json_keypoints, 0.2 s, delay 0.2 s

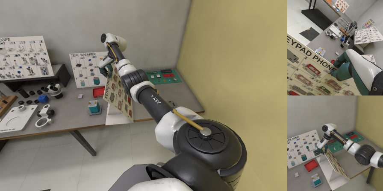R 640 -367 260, 0 -1 -100, 63 78 -1, 4, tips 14 31 125, 21 51 126, 4 49 124, -13 50 122, -27 54 109. Base. Head -48 45. Camera 48 -64 703, 47 -52 -71, -74 -67 0
{"arm": {"points": [640.4, -365.7, 380.1, 632.8, -376.4, 260.3, 648.0, -357.7, 260.1], "thumb": [14.5, 31.2, 124.7], "index": [20.7, 51.4, 125.9], "middle": [3.9, 49.3, 124.4], "ring": [-13.2, 50.1, 122.3], "little": [-27.3, 53.6, 108.7]}, "base": [0.0, 0.0, 0.000], "head": [-0.838, 0.785]}

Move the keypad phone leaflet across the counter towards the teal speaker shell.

{"arm": {"points": [638.8, -369.2, 375.7, 615.6, -398.1, 255.7, 662.3, -340.9, 255.6], "thumb": [15.4, 11.9, 123.6], "index": [20.5, 83.7, 122.1], "middle": [3.9, 76.0, 125.4], "ring": [-12.4, 77.3, 121.5], "little": [-26.9, 79.4, 109.2]}, "base": [0.0, -0.3, 0.000]}
